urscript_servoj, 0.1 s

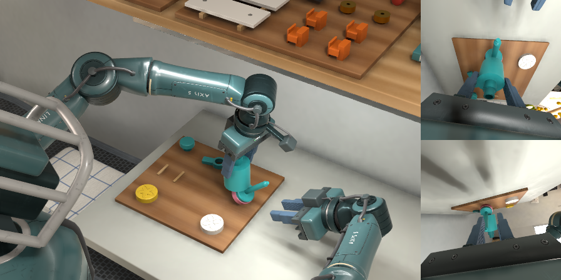R joints 99 28 -114 60 -9 70 85, 556 -56 73, -20 86 -48, -97 -23 -1, 29. L joints 117 2 -121 57 -60 95 -37, 548 79 106, -4 25 -97, -99 -15 0, 54. Torso joints 293. Base. Camera -102 -718 1007, 46 63 -63, 80 -60 -1
servoj([1.7302, 0.4883, -1.9941, 1.0535, -0.1522, 1.2239, 1.4869]) # right
rq_move(189) # right
servoj([2.0500, 0.0411, -2.1176, 0.9919, -1.0387, 1.6514, -0.6411]) # left
rq_move(129) # left
set_torso([0.293])
set_base([0.000, 0.000, 0.0000])

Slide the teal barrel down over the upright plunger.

servoj([1.7289, 0.4865, -1.9940, 1.0500, -0.1520, 1.2256, 1.4864]) # right
servoj([2.0356, 0.0301, -2.1235, 0.9785, -1.0434, 1.6537, -0.6420]) # left
rq_move(150) # left
